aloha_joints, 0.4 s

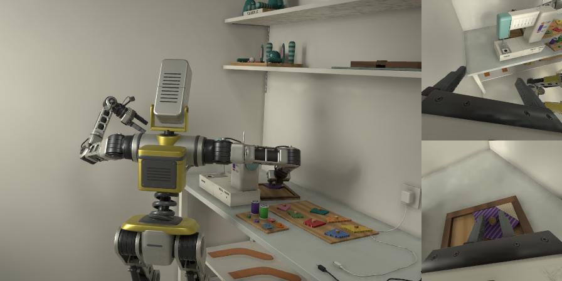R joints 75 71 -97 78 -65 15 -30, 593 -442 36, 79 21 -58, 26 -97 0, 30. L joints 63 45 -12 90 -80 100 -46, 489 238 317, 28 -77 -57, -96 -18 -23, 110. Torso joints 320. Base. Camera -1688 -405 646, 98 13 -17, 14 -99 3
[1.095, 0.779, -0.217, 1.570, -1.389, 1.744, -0.810, 1.00, 1.315, 1.245, -1.695, 1.359, -1.129, 0.268, -0.515, 0.28, 0.320, 0.000, 0.000, 0.000]

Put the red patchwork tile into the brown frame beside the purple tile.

[1.095, 0.779, -0.217, 1.571, -1.389, 1.744, -0.809, 1.00, 1.466, 1.290, -1.819, 1.397, -1.396, 0.286, -0.170, 0.28, 0.320, 0.000, 0.000, 0.000]
